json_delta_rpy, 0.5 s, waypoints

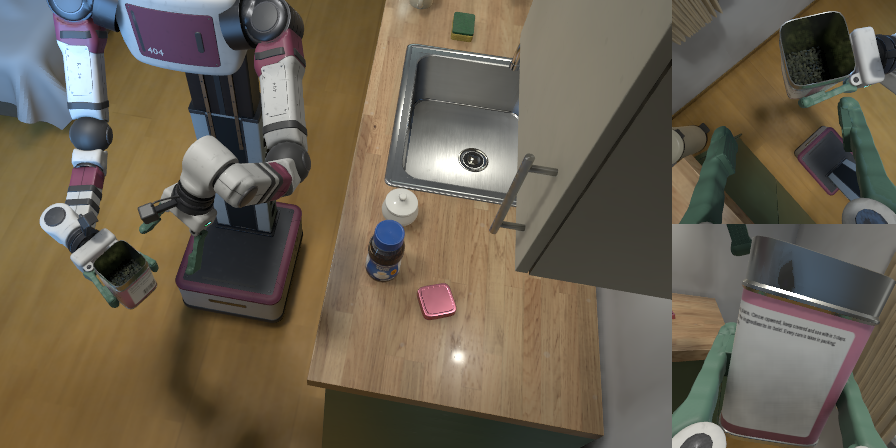R 594 40 1129, 48 88 4, 88 -48 0, 82. L 553 123 1222, 32 -38 -87, -46 -86 21, 98. Camera 1024 475 2162, -52 -6 -85, -18 98 3

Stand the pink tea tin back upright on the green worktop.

{"right": {"position": {"x": -0.4, "y": -0.3, "z": 0.5}, "grip": 0.72}, "left": {"position": {"x": 34.2, "y": -82.4, "z": -18.4}, "rotation": {"roll": 2.8, "pitch": -8.5, "yaw": 0.2}}}
